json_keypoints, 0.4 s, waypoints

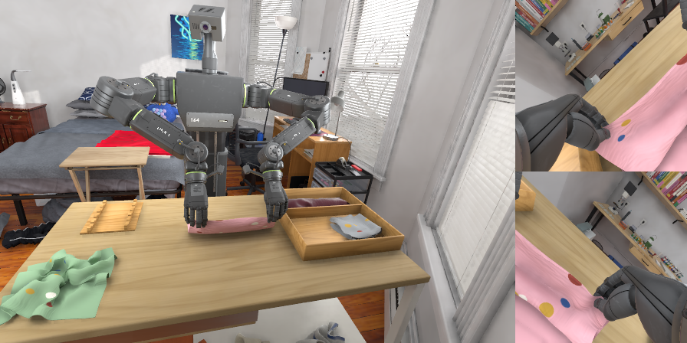R 570 -62 68, -1 0 -100, 100 0 -1, 0, tips 13 40 101, 19 47 105, 4 47 105, -11 42 103, -23 43 92. L 570 150 69, 0 1 -100, -100 0 0, 0, tips 14 -36 103, 18 -48 106, 5 -45 105, -11 -40 102, -23 -42 92. Base. Camera 1227 -100 499, -89 27 -37, 25 96 8
{"right": {"points": [570.7, -61.4, 188.4, 560.1, -61.7, 68.5, 580.1, -61.7, 68.3], "thumb": [13.0, 40.4, 101.4], "index": [19.0, 46.9, 104.9], "middle": [4.3, 46.6, 104.8], "ring": [-10.6, 41.7, 102.5], "little": [-23.2, 43.1, 92.2]}, "left": {"points": [570.5, 149.1, 189.3, 560.3, 150.1, 69.3, 580.3, 150.0, 69.3], "thumb": [14.0, -36.0, 102.9], "index": [17.9, -47.6, 105.5], "middle": [4.8, -44.9, 104.6], "ring": [-10.9, -40.5, 102.3], "little": [-23.2, -42.0, 91.9]}, "base": [0.0, 0.0, 0.000]}

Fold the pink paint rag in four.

{"right": {"points": [549.0, -62.3, 220.1, 538.4, -62.6, 100.1, 558.4, -62.6, 100.1], "thumb": [18.6, 68.5, 81.0], "index": [15.9, 26.0, 93.9], "middle": [3.6, 35.8, 99.2], "ring": [-10.6, 42.4, 102.5], "little": [-23.1, 43.9, 92.2]}, "left": {"points": [548.7, 149.1, 221.7, 538.6, 150.0, 101.7, 558.6, 149.9, 101.7], "thumb": [18.2, -68.9, 80.5], "index": [15.9, -24.7, 94.0], "middle": [4.1, -35.4, 99.7], "ring": [-10.9, -41.1, 102.2], "little": [-23.1, -42.3, 91.9]}}
